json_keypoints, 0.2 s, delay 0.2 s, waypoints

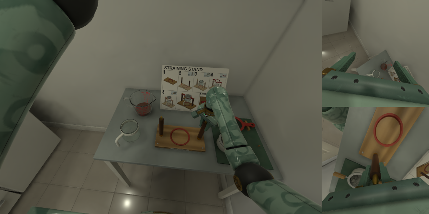R 516 -174 139, 0 0 -100, 77 64 0, 24. L 309 456 572, 68 28 -67, 64 -67 37, 110. Base. Head 6 47. Camera 122 9 685, 68 7 -73, 10 -100 0
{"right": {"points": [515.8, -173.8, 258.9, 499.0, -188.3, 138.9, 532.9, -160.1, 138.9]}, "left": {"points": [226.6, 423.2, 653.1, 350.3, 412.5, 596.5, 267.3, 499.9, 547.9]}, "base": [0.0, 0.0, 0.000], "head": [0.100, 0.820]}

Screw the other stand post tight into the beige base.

{"right": {"points": [514.8, -174.7, 254.4, 504.7, -178.4, 134.5, 524.3, -174.0, 134.4]}, "left": {"points": [227.2, 422.4, 653.1, 351.0, 411.8, 596.6, 268.0, 499.3, 547.9]}, "base": [0.3, -0.3, 0.000]}
